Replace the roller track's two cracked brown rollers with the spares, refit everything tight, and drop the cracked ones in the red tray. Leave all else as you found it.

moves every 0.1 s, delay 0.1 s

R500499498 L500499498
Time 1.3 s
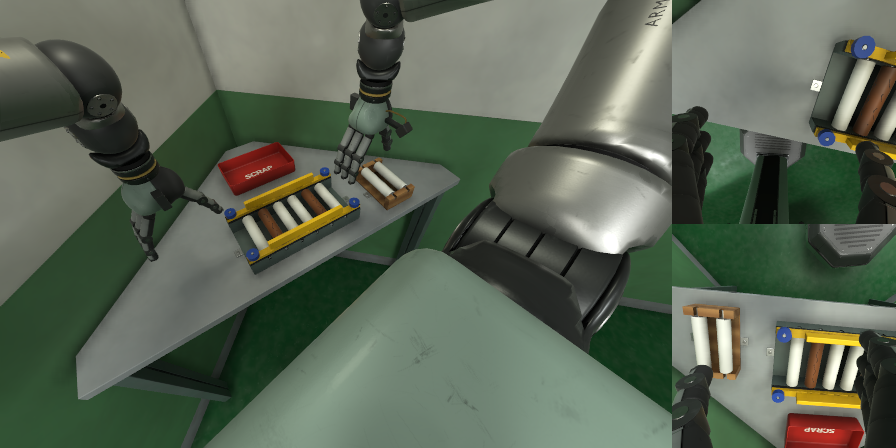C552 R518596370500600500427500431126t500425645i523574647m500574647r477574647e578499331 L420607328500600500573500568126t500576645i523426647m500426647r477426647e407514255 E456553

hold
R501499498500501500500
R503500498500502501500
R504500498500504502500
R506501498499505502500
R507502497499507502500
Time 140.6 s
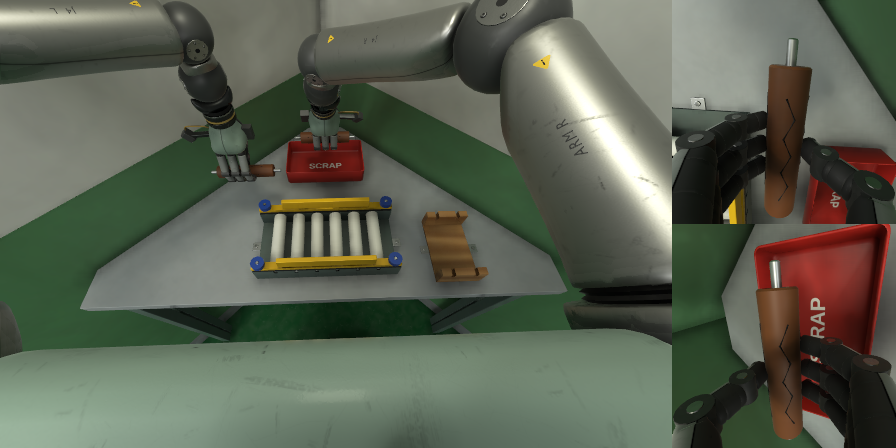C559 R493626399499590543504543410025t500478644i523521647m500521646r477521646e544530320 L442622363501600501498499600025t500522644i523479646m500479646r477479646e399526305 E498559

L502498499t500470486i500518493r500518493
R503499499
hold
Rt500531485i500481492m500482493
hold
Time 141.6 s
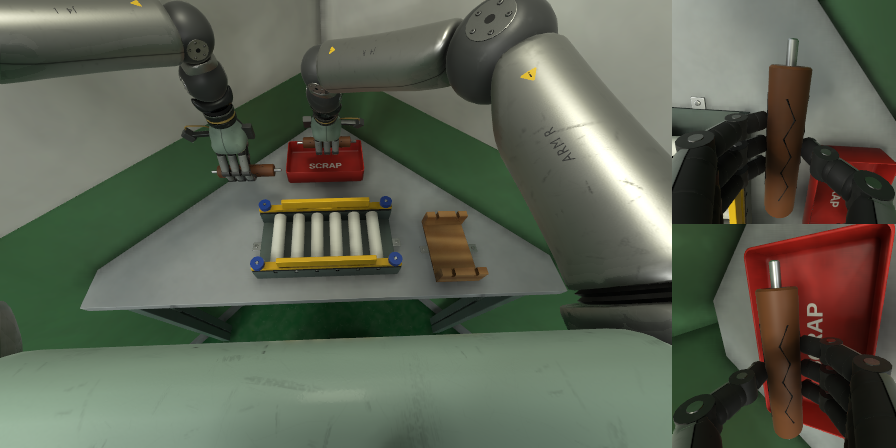C559 R494634401499591542503542409025t500478644i523521646m500521646r477520646e542539321 L442621363501600501498499600025t500522644i523479646m500479646r477479646e399526305 E498559

R502530506500500501500e492535501
R500522504e491528498
R500516502
R501508501
hold
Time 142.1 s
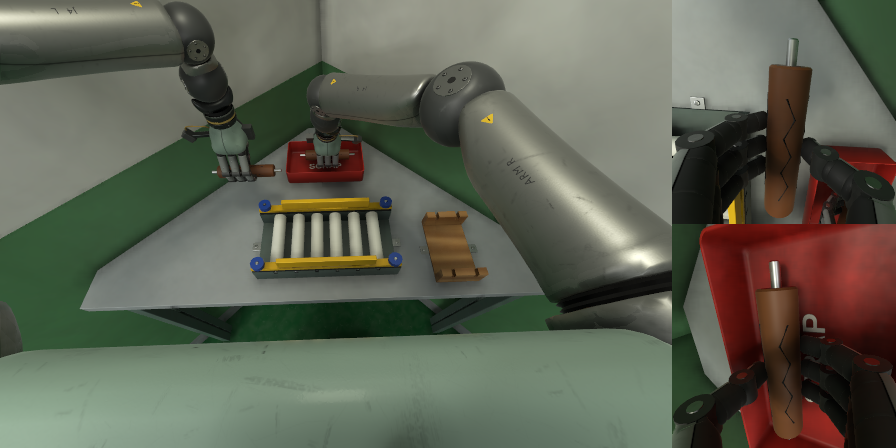C559 R494648404499591542503542409025t500478644i523521646m500521646r477520646e539551321 L442622363501600501498499600025t500522644i523479646m500479646r477479646e399526305 E498559

hold
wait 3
R501499498t500516494i500490497m500491497r500491497
Rt500501500i500499500m500499500r500499500
Rt500499500i500501500m500501500r500501500
hold
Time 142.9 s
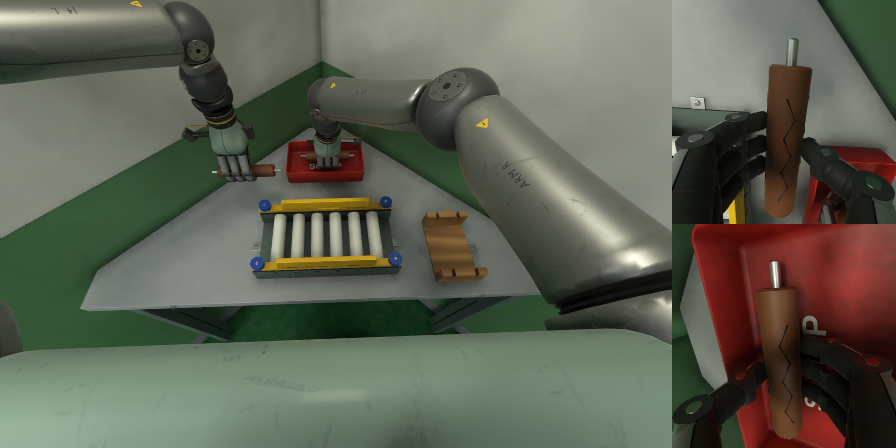C559 R494649404499591542503542409028t500476645i523522647m500522647r477521647e539552321 L442622363501600501498499600025t500522644i523479646m500479646r477479646e399526305 E498559

Rt500500499i500501500m500501500r500501500
Rr500501500
Rt500495500i500505500m500505500r500505500
Rr500505500
Rm500505500
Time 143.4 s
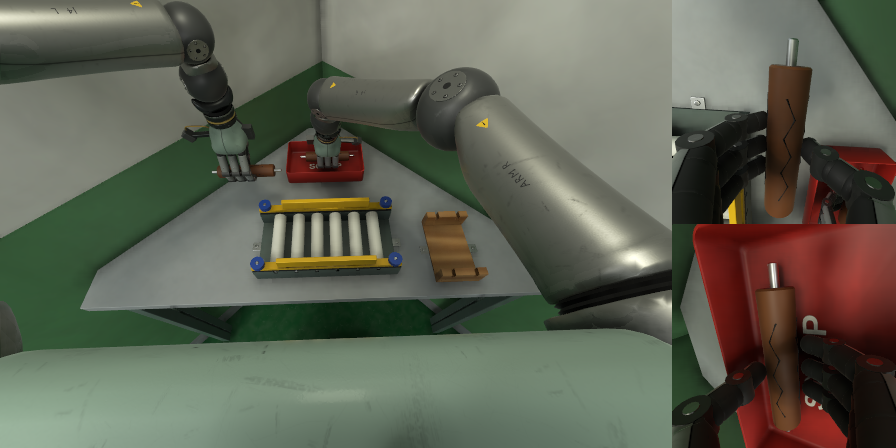C559 R494649404499591542503542409035t500473644i523526647m500526647r477526647e539552321 L442622363501600501498499600025t500522644i523479646m500479646r477479646e399526305 E498559

Ri500502500r500502500
R502493497
R502481494i500501500r500501500
R502467491 L507499501
R501457488 L517499507502500500500
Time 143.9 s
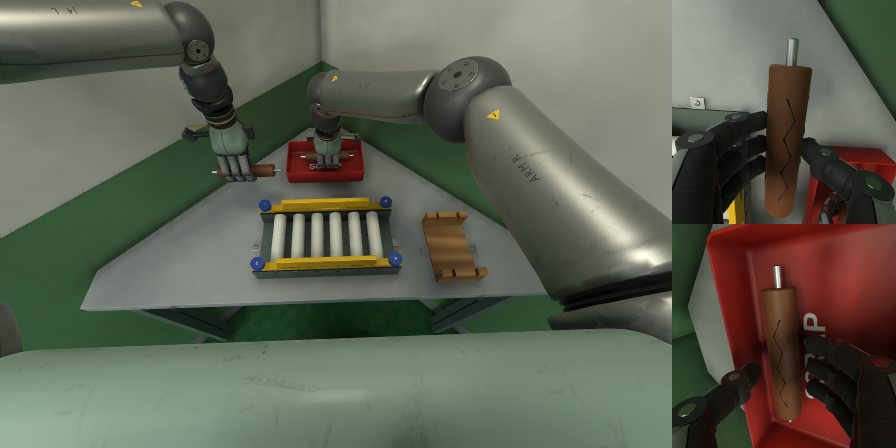C559 R494642402499591542503542409040t500471644i523528647m500528647r477528647e543545322 L443622363501600501498499600025t500522644i523479646m500479646r477479646e400526306 E498559

R506454486499500500500 L528498514504500500500
R513458483497500500500 L536499520506500501500
R523469479495500500500 L540500523507500501500
R533483475492500499500 L542499524507500500500t500471487i500519493
R540493473489500499500e533487497 L542499524507500500500
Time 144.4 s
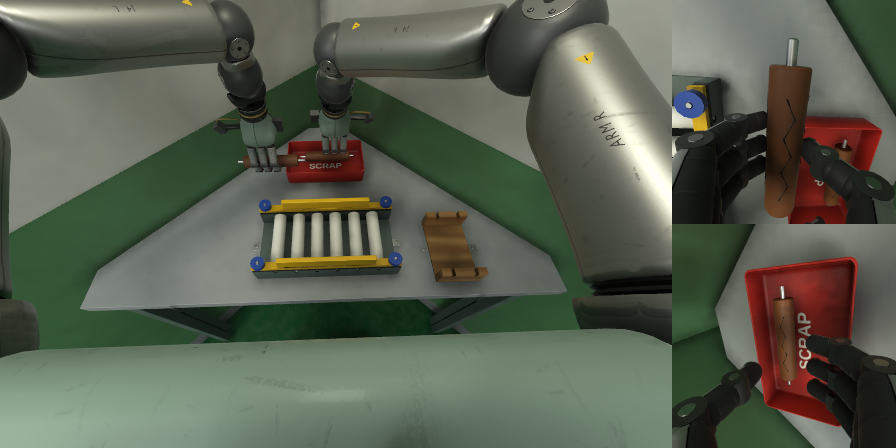C559 R503623392499593536503536407040t500471644i523528647m500528647r477528647e558530321 L461622375501599511498489599025t500522644i523479646m500479646r477479646e414528313 E498559

R542497473489500500500e534489496 L541499523507500500500
R543497473489500500500 L541499523508500500500
R543497472489500499500 L542499523508500500500
R542497472489500499500 L539499521507500500500
R542497473489500499500 L535499520507500500500
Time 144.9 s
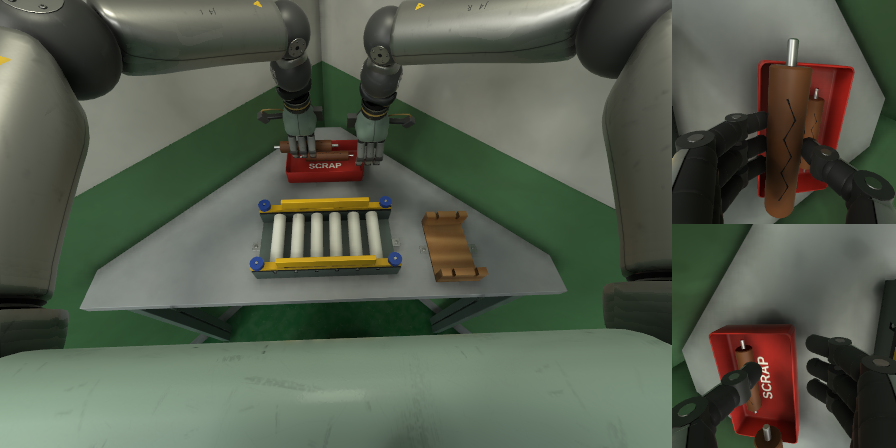C559 R525622378499599517503517401040t500471644i523528647m500528647r477528647e577525318 L483622388500597523498477597025t500522644i523479646m500479646r477479646e435531317 E498559

R540497474489500499500 L526502515505500500500
R535498477490500500500 L513506507503500500500
R527497481492500500500 L504506502
R517498487495500499500
R509498492497500499500 L498500498
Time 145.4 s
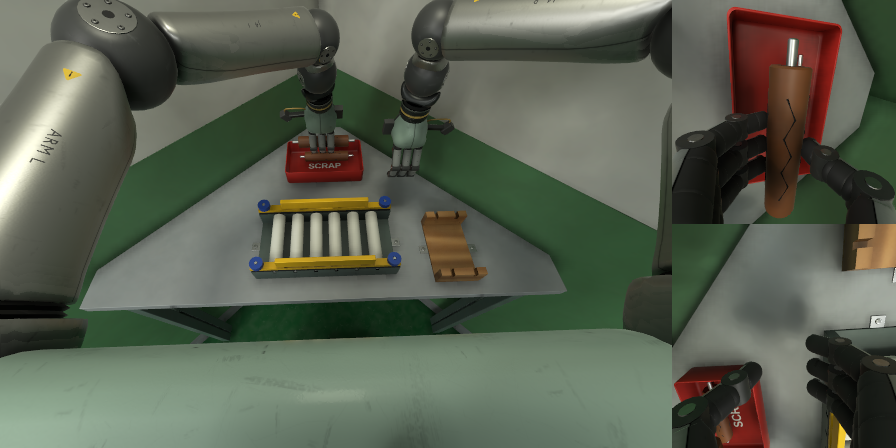C559 R542621367500600501503501400040t500471644i523528647m500528647r477528647e589524314 L491624393500596528498472596025t500522644i523479646m500479646r477479646e443534318 E498559

R504499495
hold
hold
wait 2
R498499499
R497499499 L497498498
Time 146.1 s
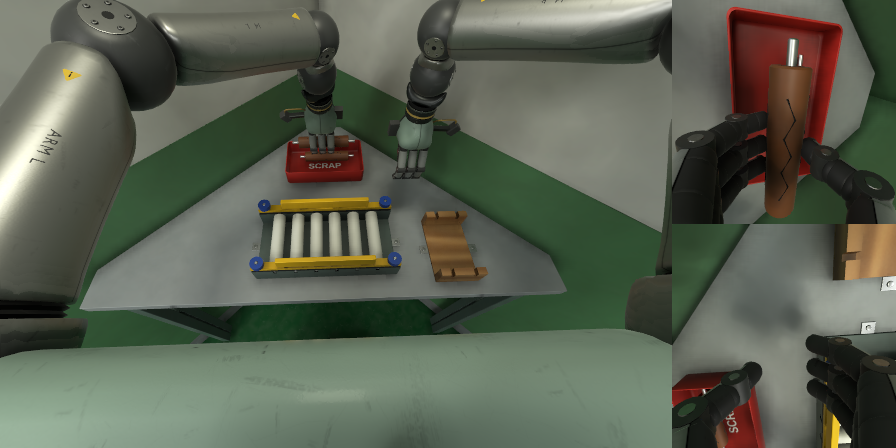C559 R543621366500600500503500400040t500471644i523528647m500528647r477528647e590524313 L491625392500596528498472596025t500522644i523479646m500479646r477479646e443534318 E498559

R497498499
hold
hold
R499499498 L499501499
L496512501
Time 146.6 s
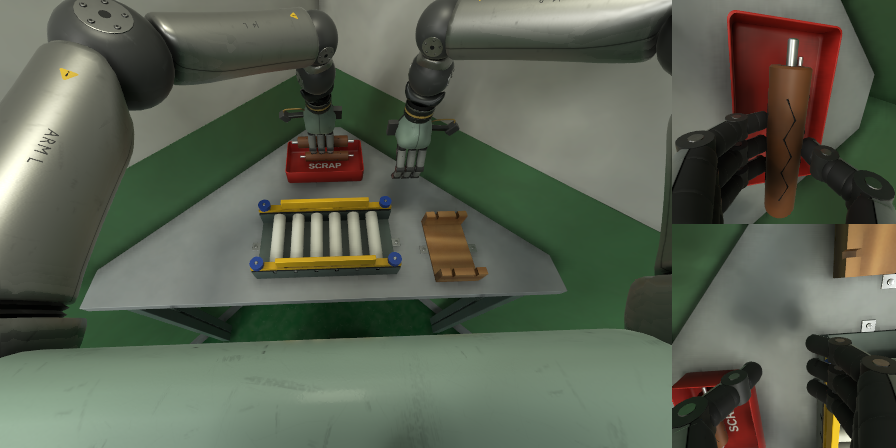C559 R543621366500600500503500400040t500471644i523528647m500528647r477528647e590524314 L490624392500596528498472596025t500522644i523479646m500479646r477479646e442534318 E498559

L493525503500501500500
L493533504
L495534505
L498528503
L500518501
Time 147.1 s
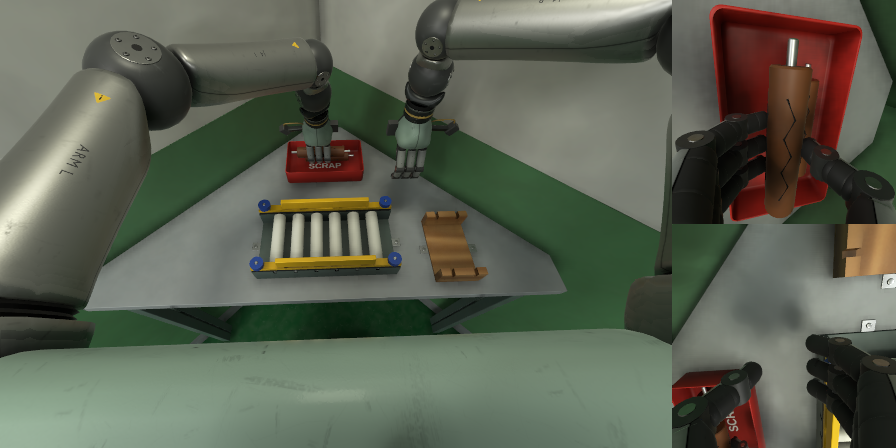C559 R543621366500600500503500400040t500471644i523528647m500528647r477528647e590524313 L488640395500596528498472596025t500522644i523479646m500479646r477479646e445545319 E498559

L500507500
L499502498
hold
hold
Lt500478492i500515495m500514496r500514495
Lt500492498i500505499m500505499r500505499
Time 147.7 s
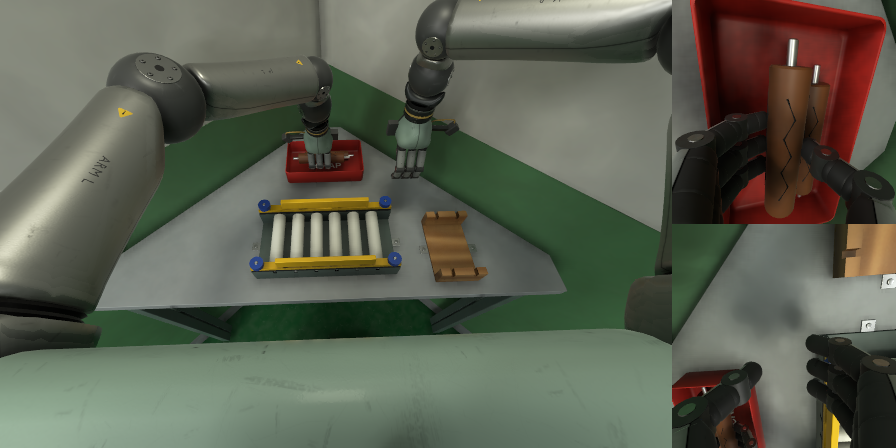C559 R543621366500600500503500400040t500471644i523528647m500528647r477528647e590524314 L488643396500596528498472596026t500522644i523479646m500479646r477479646e446547319 E498559

Lt500501500i500499500m500499500r500499500
hold
Li500499500m500499500r500499500
Lt500500499i500499500m500499500r500499500
Lt500502500i500497500m500497500r500497500
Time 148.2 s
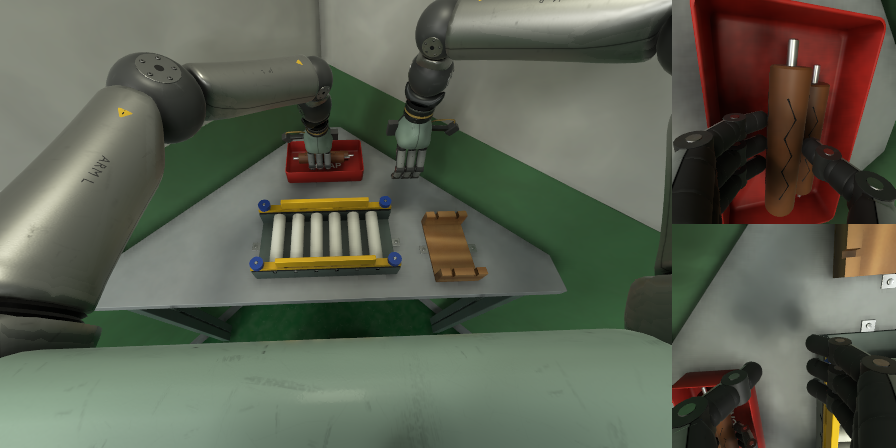C559 R543621366500600500503500400040t500471644i523528647m500528647r477528647e590524314 L488643396500596528498472596030t500525645i523477647m500477647r477477647e445547319 E498559

Lt500505500i500495500m500495500r500495500
hold
hold
L499498498
L499488497
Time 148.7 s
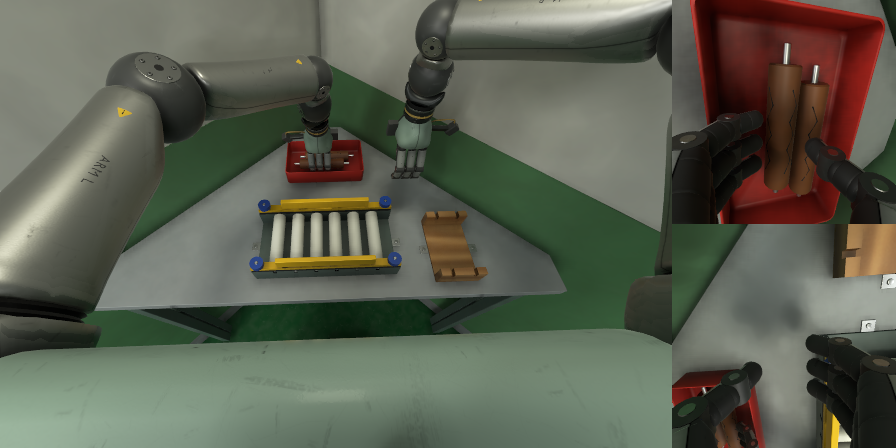C559 R543621366500600500503500400040t500471644i523528647m500528647r477528647e590524314 L488643396500596528498472596039t500529645i523472647m500472647r477472647e445546319 E498559

L498476495e497482499
Re495499502 L498464493e495475499
L498458490
L491459485
L483467478
